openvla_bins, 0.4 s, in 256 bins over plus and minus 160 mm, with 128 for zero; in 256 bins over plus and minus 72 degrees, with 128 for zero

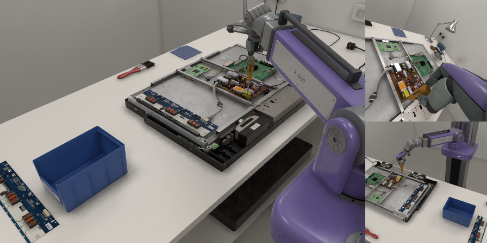R 253 -228 1221, 2 80 60, 29 -58 76, 2, tips 15 30 122, 16 62 122, 7 32 70, -8 29 64, -17 30 57. Camera 1596, -2 -80 -59

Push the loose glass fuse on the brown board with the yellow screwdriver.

129 128 128 128 101 108 0 128 128 128 128 128 128 128 128 128 128 128 128 128 128 128
